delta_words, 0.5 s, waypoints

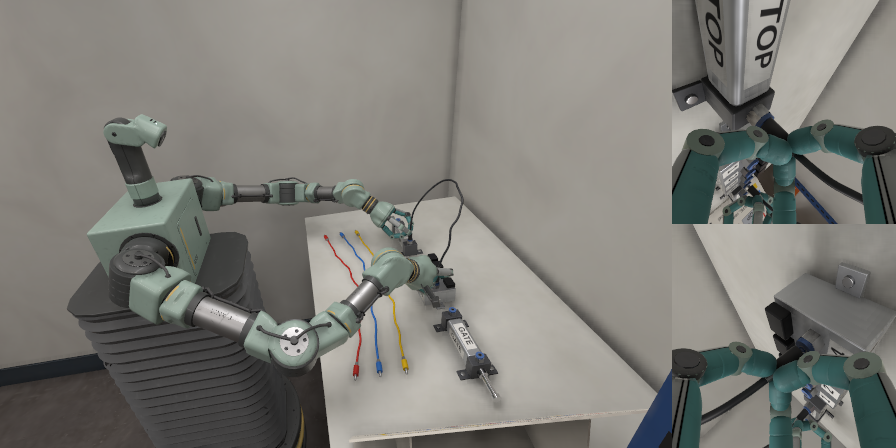R 225 636 782, 61 58 54, -79 41 45, 3, tips 0 -15 132, 1 0 124, -12 3 133. L 192 636 1014, 76 55 -34, 59 -36 72, 1, tips 0 12 133, 2 -1 127, -10 -6 134. Base. Camera 718, -5 49 87, 100 9 0

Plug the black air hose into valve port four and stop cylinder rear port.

R left 4 down 24 near 2 tipnear 1 tipleft 1 close 3t500513492i499501500m519493486 L down 18 tipleft 2 close 1t500487491i493504495m517509486 B501500500
